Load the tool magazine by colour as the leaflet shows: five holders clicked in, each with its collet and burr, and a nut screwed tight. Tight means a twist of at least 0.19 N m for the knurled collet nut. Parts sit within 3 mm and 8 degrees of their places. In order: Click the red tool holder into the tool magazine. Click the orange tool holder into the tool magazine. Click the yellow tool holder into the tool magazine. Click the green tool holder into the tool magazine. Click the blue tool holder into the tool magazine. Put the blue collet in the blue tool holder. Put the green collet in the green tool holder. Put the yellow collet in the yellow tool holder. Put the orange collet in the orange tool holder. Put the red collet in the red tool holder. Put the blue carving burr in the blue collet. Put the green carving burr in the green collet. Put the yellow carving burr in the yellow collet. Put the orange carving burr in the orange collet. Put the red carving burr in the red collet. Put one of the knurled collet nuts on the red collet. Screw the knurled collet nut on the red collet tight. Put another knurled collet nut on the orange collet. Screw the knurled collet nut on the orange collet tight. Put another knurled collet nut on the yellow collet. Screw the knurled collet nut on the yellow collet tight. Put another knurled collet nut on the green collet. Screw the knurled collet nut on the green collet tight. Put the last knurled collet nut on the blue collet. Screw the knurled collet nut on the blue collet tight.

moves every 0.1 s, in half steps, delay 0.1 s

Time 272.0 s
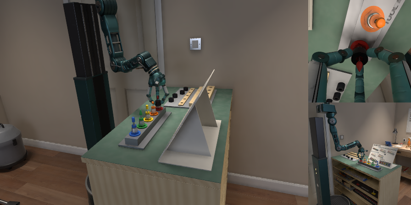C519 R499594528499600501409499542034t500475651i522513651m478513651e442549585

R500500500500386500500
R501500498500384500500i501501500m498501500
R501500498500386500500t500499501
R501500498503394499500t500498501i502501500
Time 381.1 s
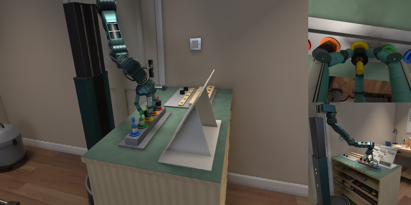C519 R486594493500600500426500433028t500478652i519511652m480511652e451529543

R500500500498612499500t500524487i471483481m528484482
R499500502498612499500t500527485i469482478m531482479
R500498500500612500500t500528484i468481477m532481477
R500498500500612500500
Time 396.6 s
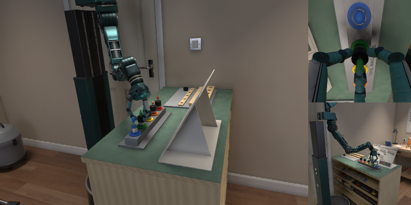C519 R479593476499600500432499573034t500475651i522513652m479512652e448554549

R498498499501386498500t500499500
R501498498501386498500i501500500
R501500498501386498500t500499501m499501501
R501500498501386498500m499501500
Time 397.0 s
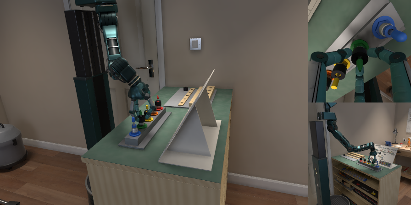C519 R479593476499600500400499499036t500474651i523513651m477513652e446548540

R501498498500388500500t500499501i501501501
R500498500500396500500t500499501i502501501m499501500
R500498500500410500500t500498501
R502500501501444498500
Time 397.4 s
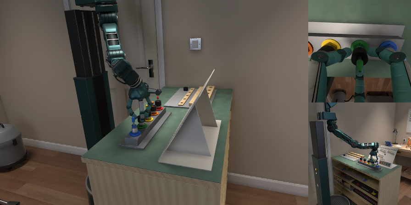C519 R479593475500600500430500428039t500472652i524514652m476514652e450533528

R502500501
hold
hold
hold
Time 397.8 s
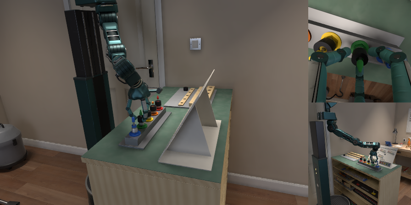C519 R479593475501600500443500418041t500471653i525514652m475514652e452526524

hold
Rt500505500i496498500m504498500
R500502500
Rt500505500
Rt500504500i496498500m504498500
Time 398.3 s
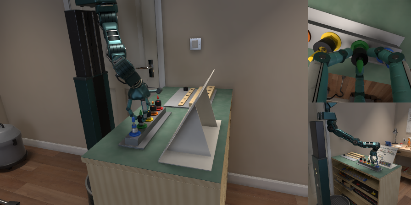C519 R479593475500600500443500418034t500475653i522513652m478513652e452526524

Rt500508497i491495496m509495496
R500502500499506502500t500515493i482490491m518490491
R500502500499540502500t500516492i480489489m520488489
R500500500500576500500t500513493i483490491m517490491
R498500499501600498500t500514493i482490490m519489490
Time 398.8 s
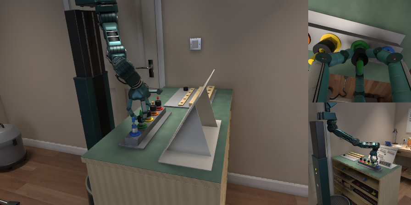C519 R479594475499600500434499425029t500478652i519511651m480512652e451529526

R500500500500610500500t500516492i480489489m521488488
R499500502500614500500t500520491i476486486m525486485
R499500502498614499500t500521489i475485484m527485483
R499500502498614499500
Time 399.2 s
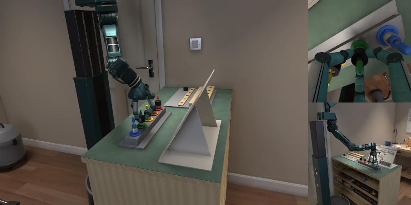C519 R479594475499600500400499493028t500478652i519511651m480511651e447545537

R499500502500614500500
R501500503500606500500
R501500503500598500500
R502498501498566499500
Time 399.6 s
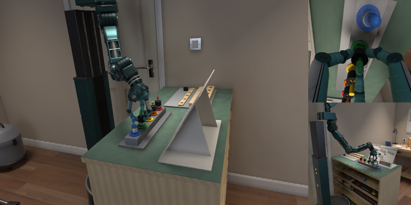C519 R479594475500600500426500568028t500478651i519511651m480511651e447554548

R502498501497528501500
R502498501499506502500t500521489i474485483
Rt500518492i478487487m523487487
Rt500513494i483491491m517490491
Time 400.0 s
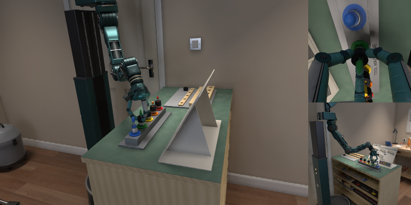C519 R479594475500600499450501586028t500478651i519511651m480511651e449555550

Rt500506498i492496497m508495497
Rt500500499i499500500m501500500
R500496500t500499500i501500500m499500500
Rt500499500m499501500
R499498502502468501500t500498499i501501499m499501499
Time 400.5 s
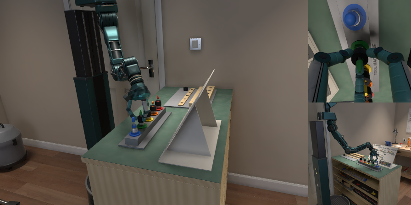C519 R479593475500600500450500586032t500476652i521512652m479512652e449555550

R499500502502422501500t500497499i502501499m498501499
R498500499500394500500t500498500
R498500499501386498500
R501500498501386498500
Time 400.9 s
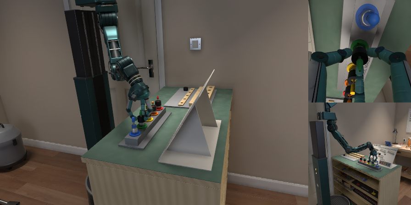C519 R479593476499600500416499554036t500473651i523513651m477513651e447553546

R501500498501386498500t500499501i501501501m499501501
R500500500500386500500t500498501
R498498499500386500500i502501501m499501501
R500498500503392499500
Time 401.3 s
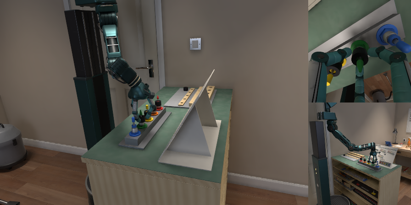C519 R479593475500600499403499474039t500472652i524514652m476514652e447542535

R501498498503402499500t500499500
R502500501500434500500
R501500503500470500500
hold
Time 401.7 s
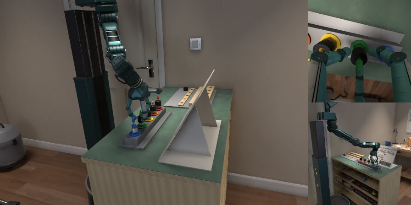C519 R479593475500600500441500420041t500471652i525515652m475514652e452526524

R500498500
hold
Rt500501500m501500500
Rt500505500i496498500m504498500
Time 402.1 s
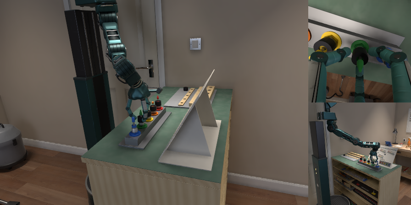C519 R479593475500600500443500418041t500471652i525515652m475514652e452525524

R500502500
R500502500t500505500i496498500m504498500
Rt500504500i496498500m504498500
Rt500506498i493496497m507496497
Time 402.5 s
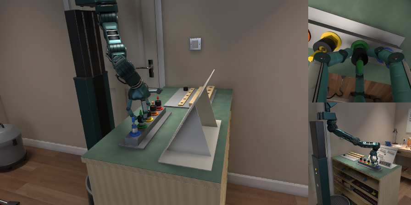C519 R479593475500600500443500418033t500475653i522513652m478513653e452525524

R500502500500502500500t500512495i486492493m515491493
R501502498500530500500t500516492i481489489m520488488
R501500498500568500500t500514493i483490491m518489490
R500500500500594500500t500514493m519489490
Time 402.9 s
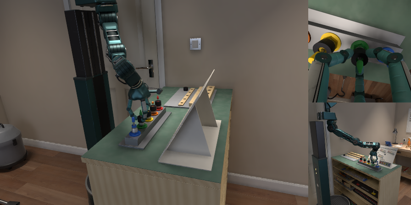C519 R479594475500600500437500422029t500477652i520511651m480512652e451527525

R500500500498608499500t500517492i480489489m522487488
R500500500498614499500t500520490i476486486m526485484
R500500500500614500500t500522489i474485484m527484483
R500500500500614500500
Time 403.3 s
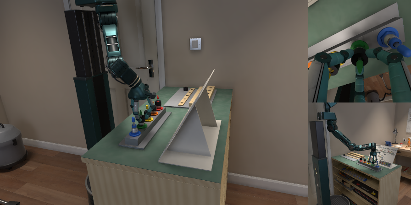C519 R479594475500600500401500487028t500478652i519511651m480511652e447544536

R499500502500614500500t500521489i475486484
R499500502498610499500
R502500501498600499500
R502498501499578502500
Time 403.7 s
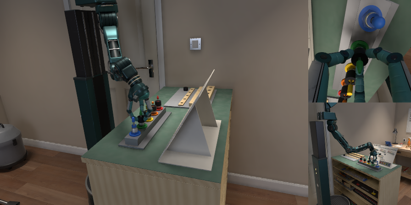C519 R479594475500600500423500564028t500478651i519511651m480511652e447553547

R502498501500540500500
Rt500519490i477487486m525485484
Rt500517492i479488489m522487487
Rt500514494i482490491m519488490
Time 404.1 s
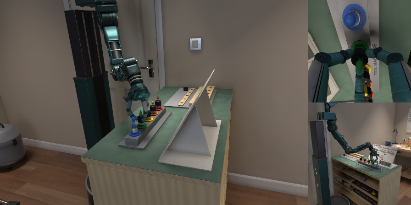C519 R479594475501600500450500586028t500478651i519511651m480511652e449555550

Rt500508497i490494496m511493495
Rt500501500i499499500m501499500
Rt500499500i500500499m499500500
R500498500t500499499i501500499
R500498500500480500500t500499499i501500499m499501499
R500498500499436502500t500498500i501501500m498501500
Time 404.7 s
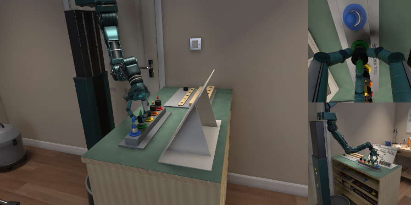C519 R479593475501600500448500585033t500476652i522513652m478513652e449555550

R499500502499400502500t500498500i501501500m498501500
R498500499500388500500
R499500497503386499500
R501500498503386499500t500499500m499501500
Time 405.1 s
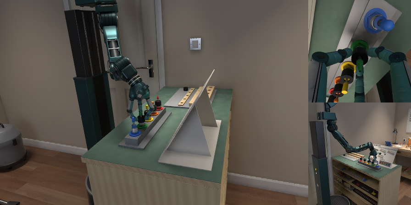C519 R479593475499600499405500532037t500474652i523513652m477514652e446552545

R500500500501386498500t500498500i501501500
R500500500501386498500t500498501i502501501m499501500
R500498500500390500500t500498501
R501498498500400500500
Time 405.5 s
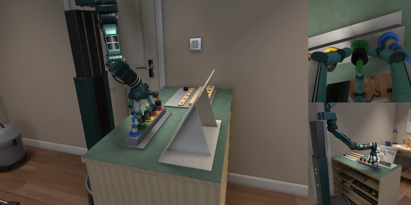C519 R479593475500600500413500451040t500472652i524514652m476514652e448539532

R500498500500422500500
R502498501502460501500
R501500503502488501500
hold
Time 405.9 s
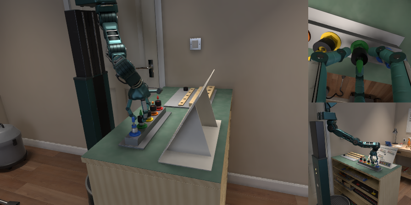C519 R479593475500600500443500418041t500471652i525514652m475514652e452525524

hold
hold
R500502500t500502500i498499500m501499500
Rt500505500i496498500m504498500
R500502500t500505500i496498500
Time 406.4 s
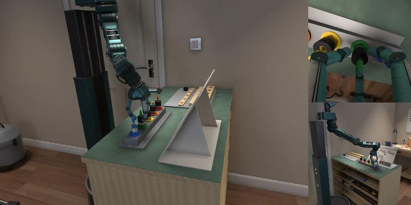C519 R479593475500600500443500418040t500471652i525514652m475514652e452525523

Rt500505500i496498500m504498500
Rt500501500i499500500m501500500
R501502498500508500500t500510496i487492494m513493494
R501502498500540500500t500520490i475486485m524486486
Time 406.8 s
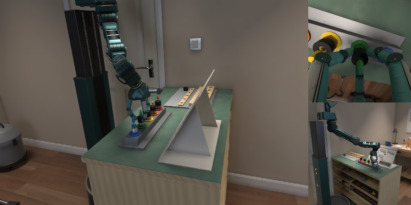C519 R479593475500600500443500418033t500476653i522512653m478513653e452524523

R500500500498574499500t500523488i472484482m528484482
R500500500498596499500t500521489i475486484m527485484
R500500500500608500500
R500500500500612500500i475485484m527485484
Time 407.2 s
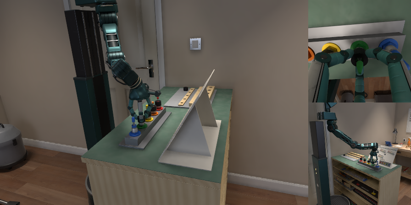C519 R479594475500600500413500451028t500478651i519511651m480512651e448537531

R499500502498614499500t500521489i474485483m527484483
R499500502498614499500
R499500502500614500500
R502500501500608500500
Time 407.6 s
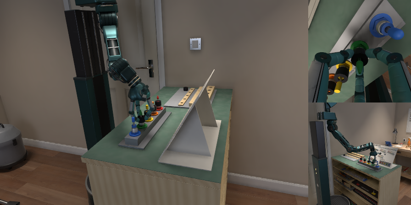C519 R479594475500600500405500532028t500478651i519511651m480512651e446550543

R502500501498600499500
R502498501498570499500
R502498501500532500500
hold
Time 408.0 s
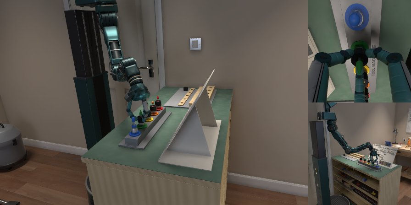C519 R479594475501600500447501585028t500478651i519511651m480512651e448555550

hold
Rt500515493i480489489m520488489
R502496501t500505498i494497497m506496497
Rt500499500i501500500m499500500
R502496501500492500500t500499500
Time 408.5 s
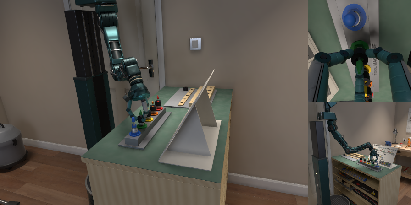C519 R479594475500600500450500586030t500477652i520512652m479512652e449555550

R500498500500454500500t500498500i501500500m499501500
R499498502500412500500t500498500i501500500m498501500
R498500499500390500500t500498500
R498500499500386500500
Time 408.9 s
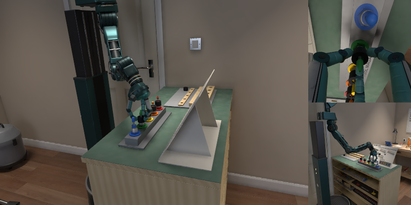C519 R479593476500600500418500558035t500475652i522513652m477513652e447553548

R501500498500386500500
R501500498501386498500t500499500i502501500
R500500500501386498500t500498500m499501500
R498500499500388500500i502501500
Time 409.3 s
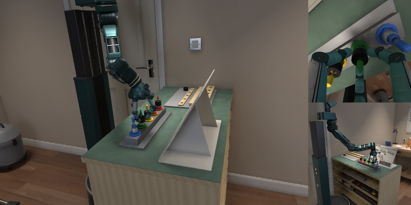C519 R479593475500600500403500478037t500473652i523513652m477514652e447544537

R500500500500396500500t500498500
R500498500502410501500
R502498501502446501500m499501500
R502498501500480500500
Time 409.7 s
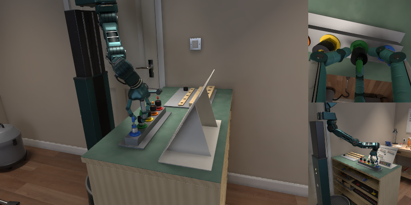C519 R479593475500600500440500420041t500471652i525514652m476514652e451528525

R499500502500496500500i501500500
hold
R500500500
Rt500502500i498499500m501499500
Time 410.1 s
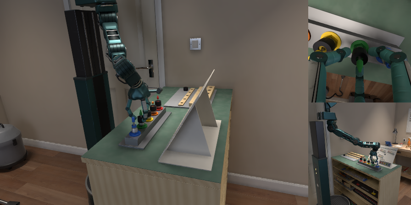C519 R479593475500600500443500418042t500471652i525515652m475515652e452525524

R500502500t500504500i496498500m503498500
R500502500
Rt500504500i496498500m503498500
R500500500t500504500i496498500m503498500
Rm503498500
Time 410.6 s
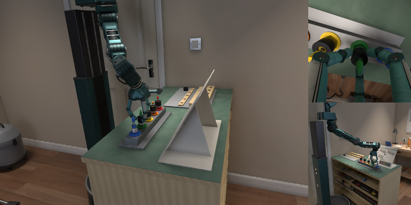C519 R479594475500600500443500418033t500475652i521512652m478513652e452525523

R500502500500506500500t500499500i499500500m501499500
R500502500500540500500t500509496i487493493m512493494
R500502500500574500500t500519491i476486486m523486487
R499500502500596500500t500522489i474485484m526485484
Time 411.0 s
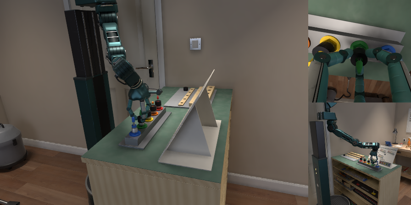C519 R479594475500600500429500430029t500477652i519511652m480512652e451528525

R499500502500608500500t500524488i472484482m528484482
R499500502498612499500i473484482
R501500503498614499500t500523488
R501500503500616500500
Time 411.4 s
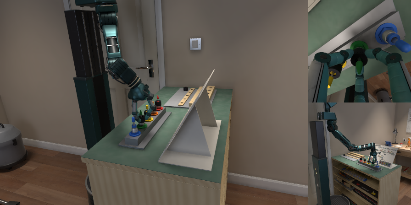C519 R479594475500600500400500500027t500478651i518510651m480511651e447545537

R502500501500614500500
R502500501498608499500t500522489i474485483m527484483
R502500501498600499500
R502498501499570502500
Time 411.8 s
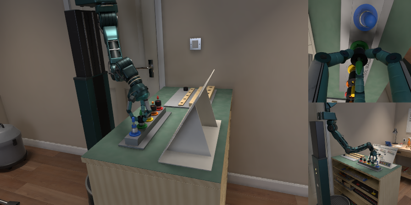C519 R479594475501600500431500573027t500478651i518510651m480511651e447554548

R504498500499532502500
hold
hold
Rt500516493i481489490m519488490
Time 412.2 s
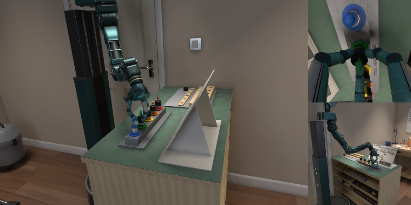C519 R479594475500600500450500587027t500478651i518510651m480511651e449555550

Rt500505499i494497498m506496498
R503496499t500499500i501500500m499500500
R503496499500492500500t500499500
R502498501502454501500t500499499i501500499m499501499
R500500500502412501500t500498499i501500499m498501499
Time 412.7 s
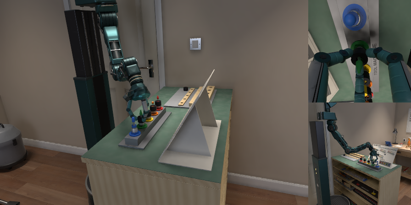C519 R479594475501600500448501586032t500476652i521512652m479512652e449555550

R498500499500390500500t500497499m498501500
R498500499500384500500t500498500i500500499
R501500498500384500500t500499500
R501500498501386498500t500501500
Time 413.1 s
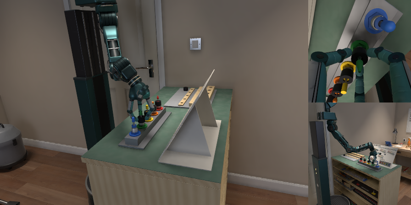C519 R479594475499600500404499530036t500473651i522513651m477513651e446550543

R500500500501386498500t500500501i502501501
R500498500500388500500m499501501
R501498498500396500500t500499501i502501501
R501498498502410501500t500499500i502501500
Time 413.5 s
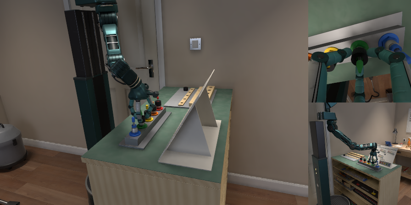C519 R479594475500600499414500449037t500473652i523513652m477513652e448537531

R502498501502444501500t500498500i502501500m499501500
hold
hold
hold
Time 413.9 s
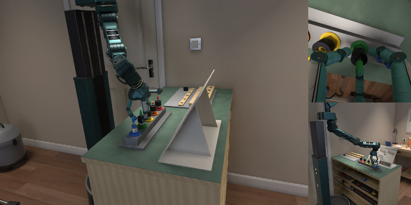C519 R479593475500600500443500418041t500471652i525514652m475514652e452525523

hold
hold
R500502500t500504500i497498500m504498500
hold
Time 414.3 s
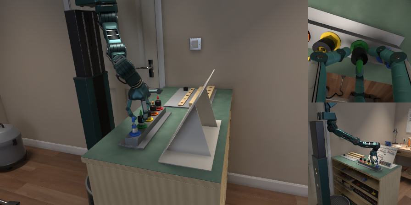C519 R479593475500600500443500418041t500471652i525514652m475514652e452524523

R499502502t500504500i497498500m504498500
Rt500504500i497498500m504498500
Rt500504500i497498500
R500502500500506500500t500501500i500500501m501500500
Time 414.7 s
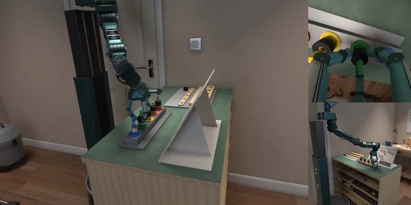C519 R479594475500600500443500418032t500476652i521512652m479512653e452525524

R501502498500538500500t500508496i490494495m511493494
R500502500500574500500t500516492i480488489m521488488
R500500500498596499500t500521490i476486485m526485484
R500500500498608499500t500522489i474485484m527484483
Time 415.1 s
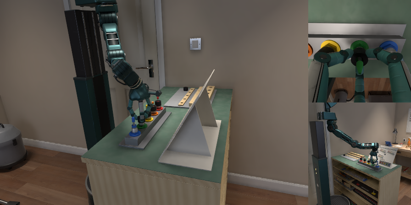C519 R479594475499600500418500443028t500477652i519511651m481511652e450533528

R500500500498614499500i474485483m528484482
R500500500498614499500
R500500500500614500500i475485484m527484483
R500500500500614500500
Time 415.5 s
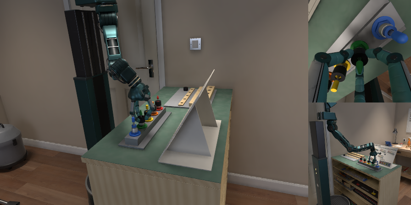C519 R479594475500600500402499522028t500478651i519511651m481511651e446548540

R502500501498608499500
R502498501498598499500
R502498501498570499500
R503498499500532500500
